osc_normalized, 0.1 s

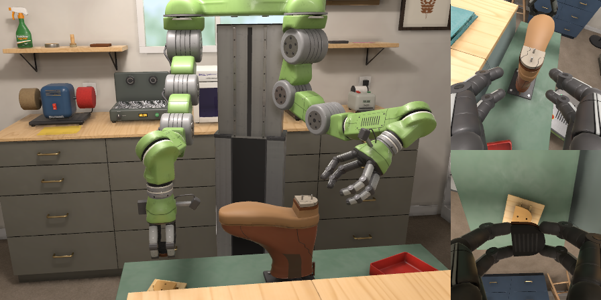R 622 -95 131, 0 1 -100, 95 30 0, 33, tips 18 -24 131, 18 25 131, -18 26 131, -18 -24 130. L 473 307 268, 34 -70 -62, -84 -53 13, 64, tips 18 40 146, 18 -40 146, -18 -40 146, -18 40 146. Base. Camera 1439 236 649, -93 -20 -29, -21 98 -1

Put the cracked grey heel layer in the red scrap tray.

[-0.015, -0.065, -0.103, 0.001, -0.001, -0.109, 0.71, 0.000, 0.000, 0.000, 0.000, 0.000, 0.000, 0.000, 0.000, 0.000, 0.000, 0.000, 0.000, 0.038, -0.097, 0.029, 0.002, -0.058, -0.085, -0.02, 0.000, 0.000, 0.000, 0.000, 0.000, 0.000, 0.000, 0.000, 0.000, 0.000, 0.000, 0.000, 0.000, 0.000, 0.000]
